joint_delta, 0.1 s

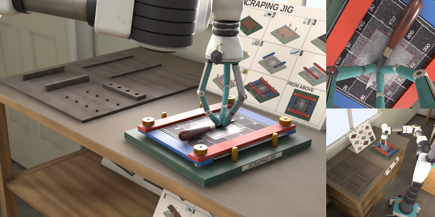R joints 59 77 -62 104 83 -89 -48, 487 -513 52, -3 1 -100, 29 96 0, 3, tips 0 -14 198, 3 2 199, -5 2 199. Torso joints 374. Base. Camera -529 -984 508, 79 49 -36, 52 -85 0

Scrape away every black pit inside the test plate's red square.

R509482488517491491429497t500506499i491495496m508496497 B500500500
